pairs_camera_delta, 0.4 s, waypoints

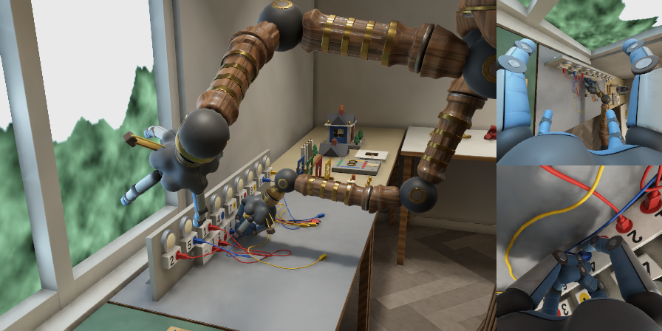R -34 241 1682, -57 68 46, -73 -68 10, 0, tips 0 18 152, 24 -2 176, 0 -24 110, -24 -1 178. L -161 24 1005, -32 27 91, -49 -87 8, 195, tips 0 110 179, 110 0 179, 0 -110 179, -110 0 179. Base. Camera 747, -3 -96 -29

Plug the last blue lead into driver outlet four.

R: position x=+5 y=-6 z=-4 rotation rx=-0.2 ry=-0.2 rz=+0.0 thumb thumb_x=+0 thumb_y=+4 thumb_z=-5 index index_x=+0 index_y=+0 index_z=+0 middle middle_x=+0 middle_y=-3 middle_z=+4 ring ring_x=-1 ring_y=-2 ring_z=-4 | L: position x=+0 y=+0 z=+0 | base forward=+0 left=+0 turn_left=+0.0
